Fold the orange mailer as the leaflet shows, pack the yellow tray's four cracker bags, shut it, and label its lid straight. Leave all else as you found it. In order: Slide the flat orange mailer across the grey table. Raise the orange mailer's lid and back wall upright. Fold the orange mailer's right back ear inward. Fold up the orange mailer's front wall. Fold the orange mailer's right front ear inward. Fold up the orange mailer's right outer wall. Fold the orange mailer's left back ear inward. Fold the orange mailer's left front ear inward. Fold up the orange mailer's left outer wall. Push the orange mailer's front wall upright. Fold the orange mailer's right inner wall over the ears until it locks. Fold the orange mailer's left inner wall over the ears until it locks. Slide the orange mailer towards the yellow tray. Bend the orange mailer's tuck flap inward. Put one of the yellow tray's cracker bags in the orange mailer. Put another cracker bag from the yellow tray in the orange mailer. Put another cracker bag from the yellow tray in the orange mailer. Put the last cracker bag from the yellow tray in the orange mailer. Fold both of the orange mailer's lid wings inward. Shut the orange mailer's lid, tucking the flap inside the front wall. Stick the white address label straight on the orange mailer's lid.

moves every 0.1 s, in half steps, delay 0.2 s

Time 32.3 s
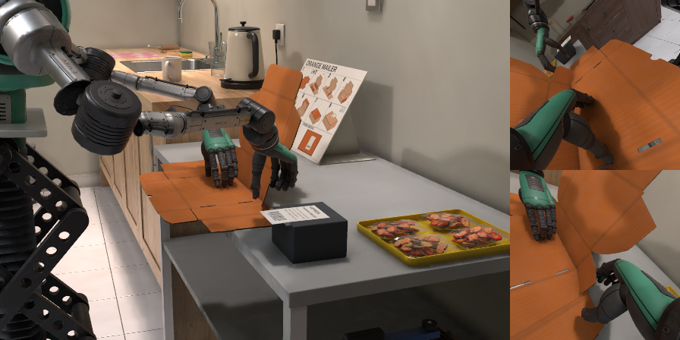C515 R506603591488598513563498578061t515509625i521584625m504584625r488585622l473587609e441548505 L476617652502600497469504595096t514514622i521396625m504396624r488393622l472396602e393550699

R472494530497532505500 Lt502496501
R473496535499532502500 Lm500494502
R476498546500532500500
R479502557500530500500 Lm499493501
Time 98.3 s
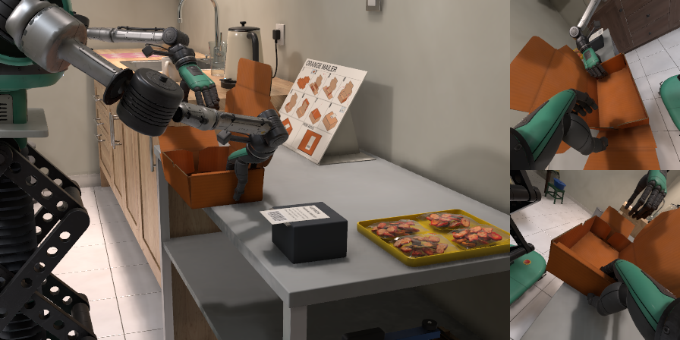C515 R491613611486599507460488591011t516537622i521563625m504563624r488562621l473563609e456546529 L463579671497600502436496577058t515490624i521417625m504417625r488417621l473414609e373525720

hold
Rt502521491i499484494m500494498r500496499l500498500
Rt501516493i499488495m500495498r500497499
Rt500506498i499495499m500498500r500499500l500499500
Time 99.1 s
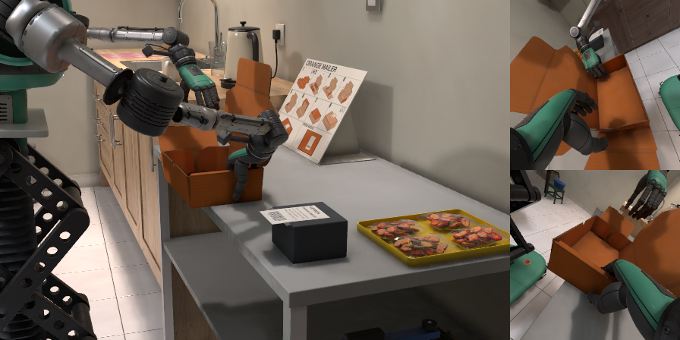C515 R491613611486599507460488591007t516539622i522561625m504561624r488560621l473561609e456546529 L463579671497600502436496577058t515490624i521417625m504417625r488417621l473414609e373525720

Rt500497500i500503500m500503500r500503500
Rt500498500i500502500m500501500l500502500
Rt500494501m500501500r500502500l500504500
Rt500493501r500502501l500503500
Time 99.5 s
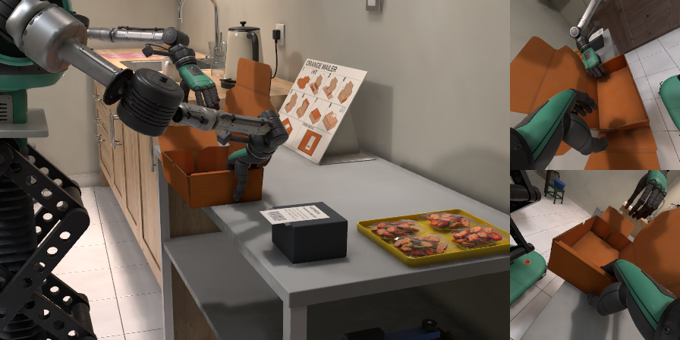C515 R491613611486599507460488591013t516537622i522565625m504564624r487564621l472566609e456546529 L463579671497600502436496577058t515490624i521417625m504417625r488417621l473414609e373525720

Rt499493502m500501501r500502501
Ri499501500m500501501
Rr500501500
Rt500499500m500501500
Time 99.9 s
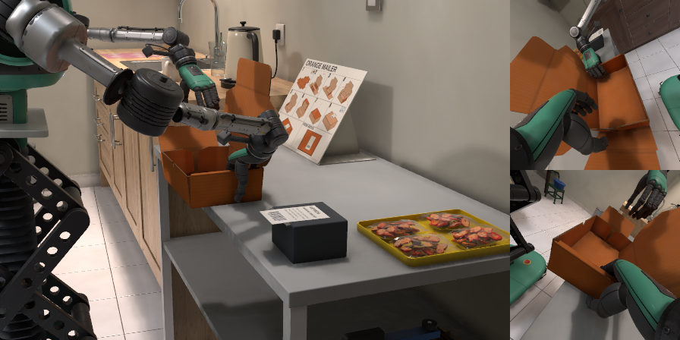C515 R491613611486599507460488591022t515529624i522565625m504566625r487566622l472569609e456546529 L463579671497600502436496577058t515490624i521417625m504417625r488417621l473414609e373525720

hold
R499502502490498494500
R498504503478498490500t500503500m500498500r500498500l500497500
R498502503487500495500t500505500i500497500m500496500r500495500l500495500
R500500500503500502500m500496500l500495500
R502498497513500505500t500504500i500497500m500495500r500495500l500494500
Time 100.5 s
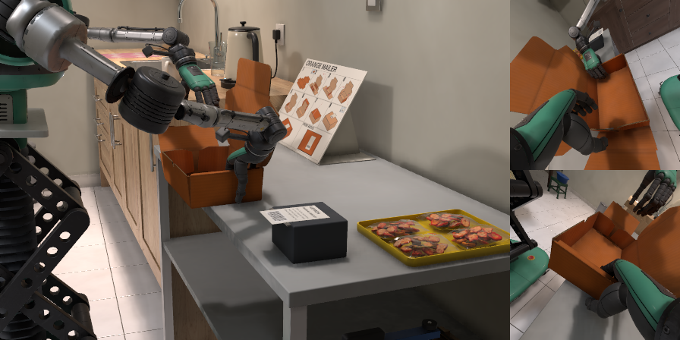C515 R491614611489599499459496591023t515528624i521566625m504566625r487566621l472568609e457544530 L463579671497600502436496577058t515490624i521417625m504417625r488417621l473414609e373525720

R502498497515500506500t500504500i500497500m500496500r500495500l500494500
R500500496511500504500t500504500i500497500m500495500r500495500l500494500
Rt500504500i500497500m500501500r500495500l500494500
Rt500504500i500497500r500495500l500494500
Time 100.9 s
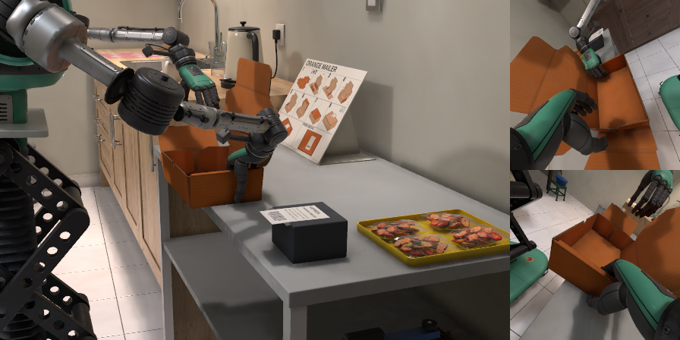C515 R491614611487599505460490591013t515534624i521562625m504561625r487560622l472561610e456546529 L463579671497600502436496577058t515490624i521417625m504417625r488417621l473414609e373525720

Rt500499500i500497501r500499500
Ri500496500r500501500l501500499
Rt500500499i500495500
Rt500503499i500499499r500499500
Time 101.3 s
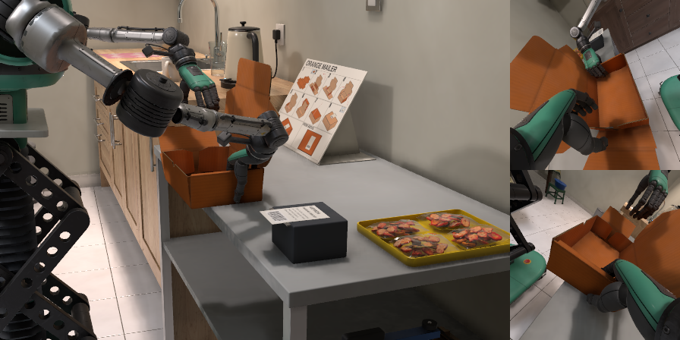C515 R491614611486599508460487591010t515535625i521559625m504561625r487556622l472555610e456546529 L463579671497600502436496577058t515490624i521417625m504417625r488417621l473414609e373525720

Rt501514496i500494498m500497499r500498499
R500500500t502524491i499489496m500494498r501496499
Rt503531486i499483493m500492497r501496498
R501498503i499482492r501495498l500499500
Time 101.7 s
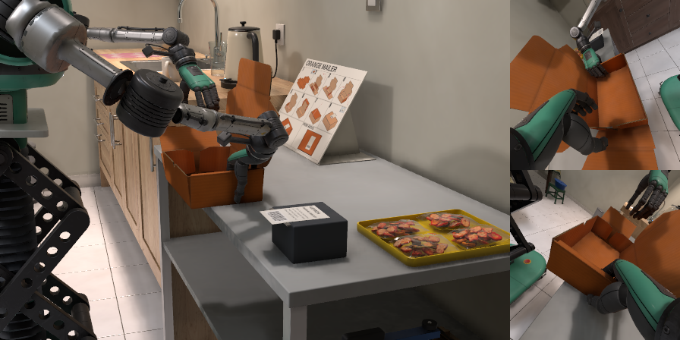C515 R491614611486599507460487591009t515536624i521557625m504561625r487556622l473556609e456546529 L463579671497600502436496577058t515490624i521417625m504417625r488417621l473414609e373525720

R513500505i499481492
R529500510
R538500515l500498500
R538500515499502502500
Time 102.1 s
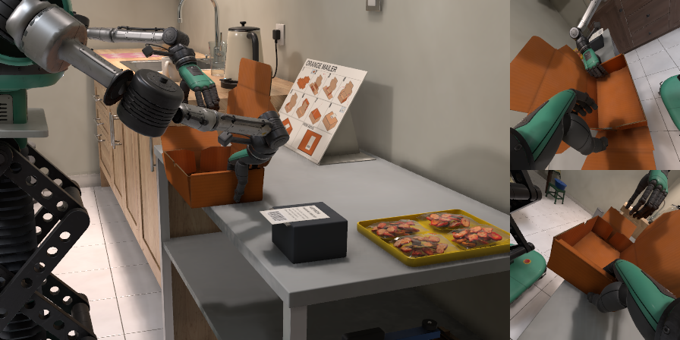C515 R492614611486599508460487591004t516539624i522557626m504557624r488556622l473556609e456546530 L463579671497600502436496577058t515490624i521417625m504417625r488417621l473414609e373525720

R523504508
R508510502
R501516498
R499520497t502528487l501498499
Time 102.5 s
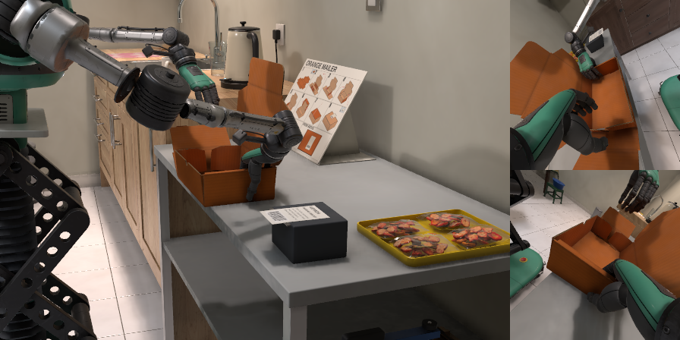C515 R499614614485599507460487591004t516539624i523557626m504557624r488555622l473555609e458545539 L463579671497600502436496577058t515490624i521417625m504417625r488417621l473414609e373525720

R499522497
R499520497
R499512497t502529486i497483493r500496499l500499500
R499504497
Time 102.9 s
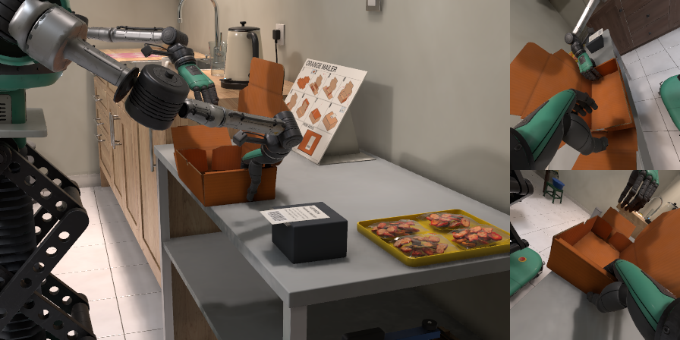C515 R499614614486599508460487591004t517539624i523557626m504557624r488555621l473555609e458545540 L462579671498600503436497577058t515490624i521417625m504417625r488417621l473414609e373525719

R499502497
hold
hold
hold
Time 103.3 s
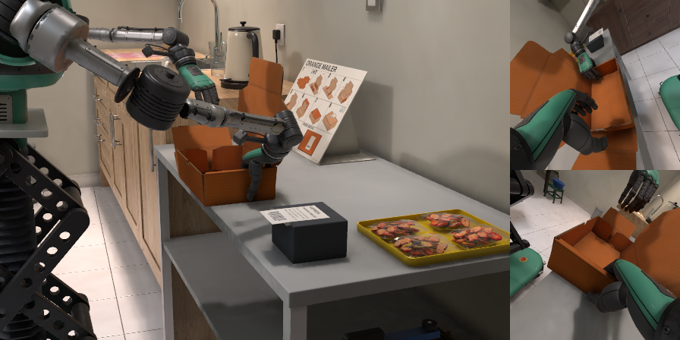C515 R499614614485599507460487591004t516539624i521558626m504557624r487556622l473556609e458545540 L463579671497600502436496577058t515490624i521417625m504417625r488417621l473414609e373525720

hold
hold
L498498499
hold
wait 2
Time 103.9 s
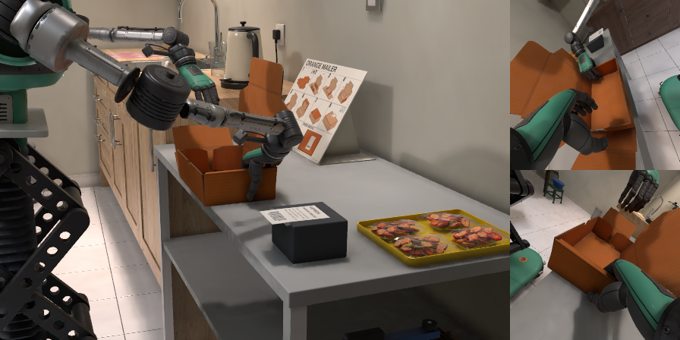C515 R499614614485599507460487591004t516539624i521558626m504558624r487556622l473556609e458545540 L463579671497600502436496577058t515490624i521417625m504417625r488417621l473414609e372525720

Rt503528487m500495498r501495498 L506500542493508496500
L510502584484516491500
L509502602481520489500
L507504601481522489500
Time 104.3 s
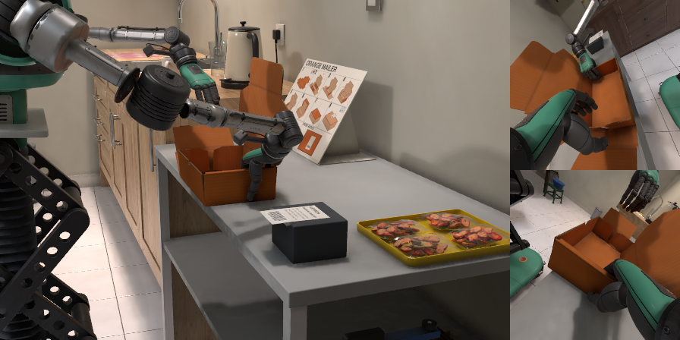C515 R499614614485599508460487591004t516539624i521558626m504558624r488556622l473556609e458545540 L464579679500600497441503581058t515490624i521417625m504417625r488417621l473414609e370525720

L506506595481524489500
L501506591479524488500
L497508583479524488500
L491512580481522489500
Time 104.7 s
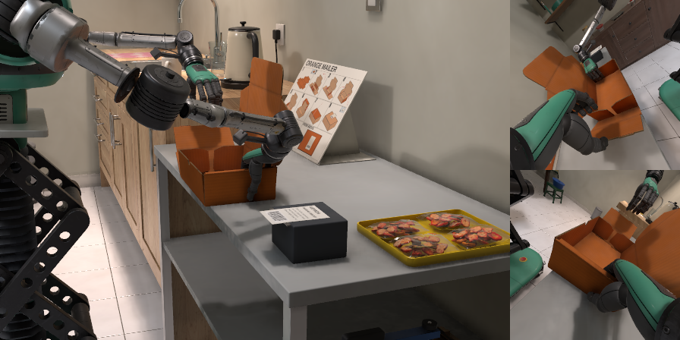C515 R499614614485599507460487591004t516539624i521558626m504557624r488556622l473555609e458545539 L465580697506598483454518587058t515490624i521417625m504417625r488417621l473414609e372527719

L486524577481516489500
L481538570478510490500
L482558545480498491500
L488574516483488493500
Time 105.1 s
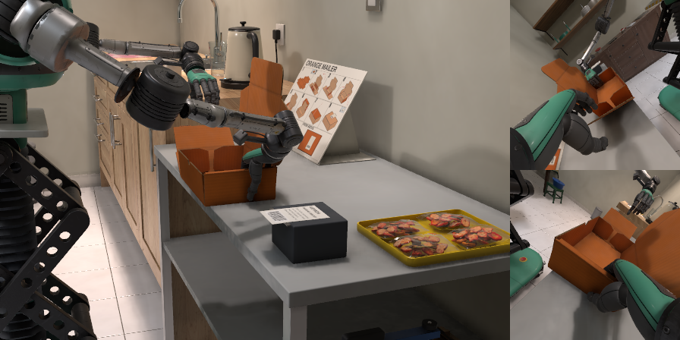C515 R499614614485599507460487591004t516539624i521558626m504557624r488556622l473555609e458545539 L463583714512593465469537588058t515490624i521417625m504417625r488417621l473414609e381532715

L493578492485482494500
L502574471487480495500e484538488
L512564451489488496500e490534485
L522546437489500496500e511530476
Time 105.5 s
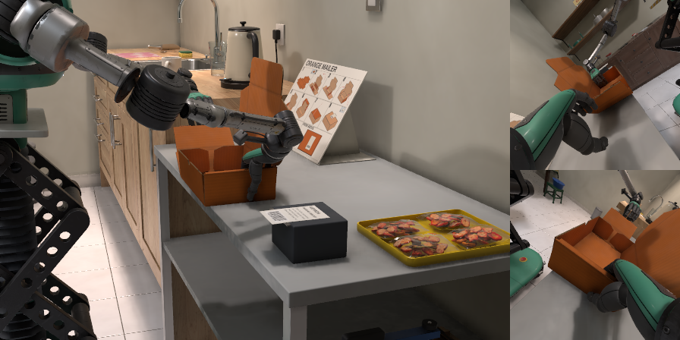C515 R499614614485599507460487591004t516539624i521558626m504557624r488556622l473555609e458545539 L461598715521586454464551578058t515490624i521417625m504417625r488417621l473414609e387539710

Re502494497 L530504432488514493500e532514477
L534466432488522493500
L534454427487520495500
L530464423486512497500
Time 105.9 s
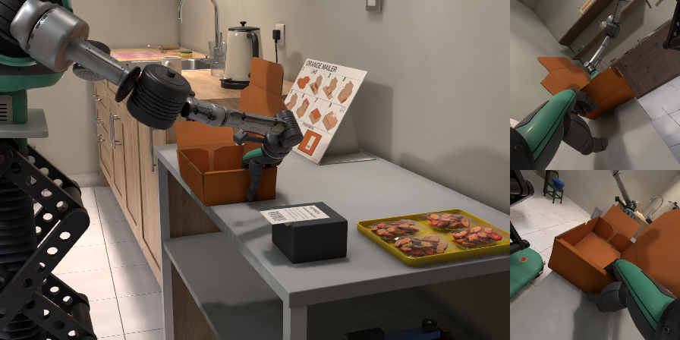C515 R499614614485599507460487591004t516539624i521558626m504557624r488556622l473555609e458545539 L466603701523581445469559574058t515490624i521417625m504417625r488417621l473414609e389545705

L525476431489504496500
L520482440490502497500
L518486444
L518490444
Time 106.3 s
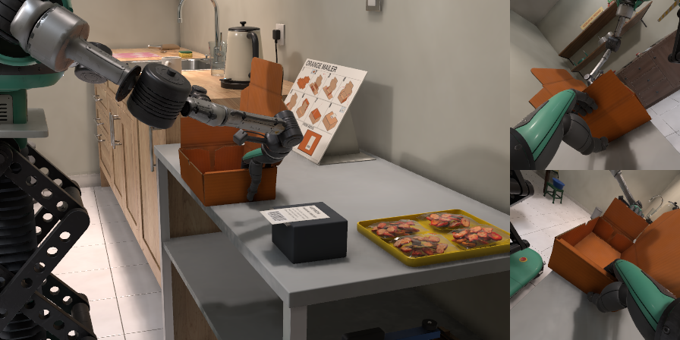C515 R499614614485599507460487591004t516539624i521558626m504557624r488556622l473555609e459544539 L472596686520575437476566571058t515490624i521417625m504417625r488417621l473414609e391546703

L520502445504498500500e493504501
L520514445510498503500t500502500i500495501m500497501r500498500l500499500e498502499
L514518460518500505500t500504500i500490501m500494501r500495500l500497500e498496503
L508514477526500508500i500491500m500493501r500496500
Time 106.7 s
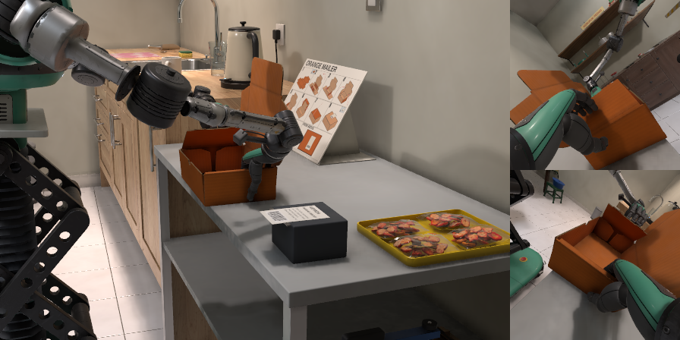C515 R499614613485599507460487591004t516539624i521558626m504557624r488555622l473555609e459544539 L476595674520575437476566571056t515490624i521420625m504418625r488417621l473414609e389548703

L508510491531500511500i500497499m500494500
L506508494531500511500t501500500i500502500r500501500
L507510495531500511500i500503500m499499500r500501500
L507514495533502512500t500499500
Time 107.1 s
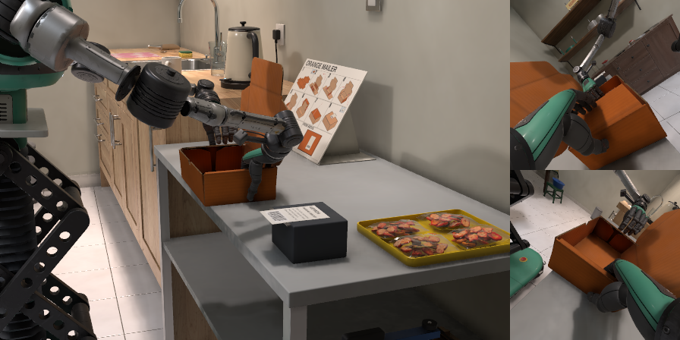C515 R499614613485599507460487591004t516539624i521558626m504557624r488555622l473555609e458544539 L478598669515587453473550582067t515493624i521411625m504411625r488412621l473411609e389546705

L508520493532502513500m499502501
Rt502521491i500487495m500496498r500497499l500499500 L507522495528502511500t500496500i500503500r500503500l500504500
Rt500507498i500495499m500499500r500499500 L505520498520504509500t500494500i500505500m500505500r500505500l500506500
Rt500499500i500501500m500501500r500501500l500501500 L503516502514502508500i500505500m501505500r500505500
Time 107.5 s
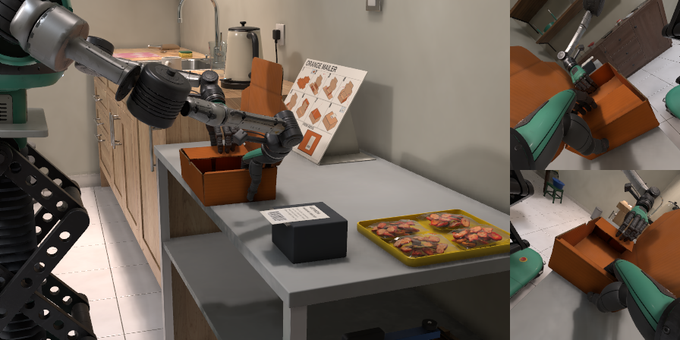C515 R499614613485599507460487591004t516539624i521558626m504557624r488555622l473555609e458544539 L479602669506596474471527592065t515492624i521413625m503411625r488413621l473411609e391542706

Rt500499500i499501500m500502500r500501500l500502500 L502514501510502506500t500499500i500501500m501500499
Rt500499500i499502500m500502500r500502500 L501514503509502505500t500495500i500503500m500501500
Rt500498500i500502500m500503500r500503500l500503500 L502516505509502505500t500495500
Rt500494499i500506499m500506500r500507500l500506500 L502516504510504506500t500493500i499505500m500503500r500503500l500502500
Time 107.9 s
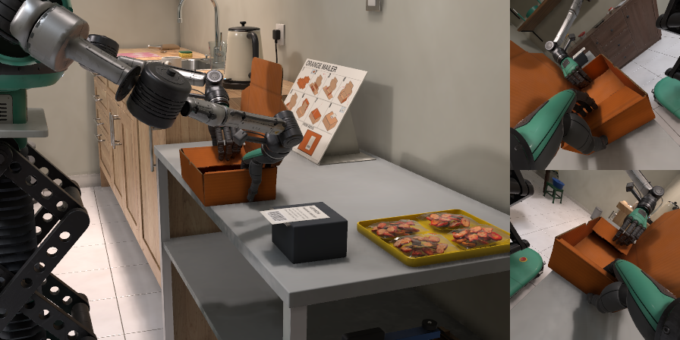C515 R499614614485599507460487591008t516537624i521560626m504559624r487556622l473556609e458544539 L479605669501599484472516595058t515488624i521417625m504413625r488419621l473417609e395541704

Rt499486500i500511499m500511501r501508499l499513500 L502516504509504505500t500495500i499505500m500503500r500504500l500503500
Rt499485500i500512499m500513501r500511500l500513500 L502516505507502504500t500495500i499505500m500504500r500504500l500504500
Ri500508500m500509501r500509500 L502514505504500505500i500505500m500504500r500504500l500504500
Rt500495500m500503500r500508500l501508500 L502514505504500505500t500496500i500505500l500504500
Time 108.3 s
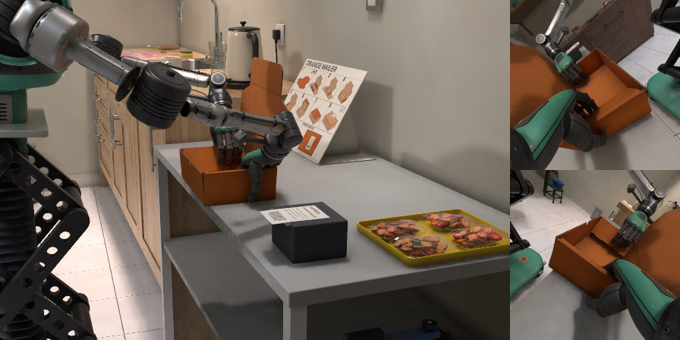C515 R499615614485599507460487591026t516528624i521568625m504567625r488564621l472566610e458545539 L480609670497599490473509596048t515481624i521420625m504416625r488422621l473419609e398540703

Rt500499500 L501514507505502503500t500496499i500505500m500503500r500501500l500503500
R500492500t500498500i500501500m500501500r500504500l500505500 L500514509505502503500t500496499i500505500m500503500l500503500
R500458500t500493500i500507500m500507500r500508500l500508500 L499512511t500496499i500505499m500504499l500503500
R497422501499502497500t500488500i500512500m500513500r500513500l500512500 L499512511501502503500i500505500
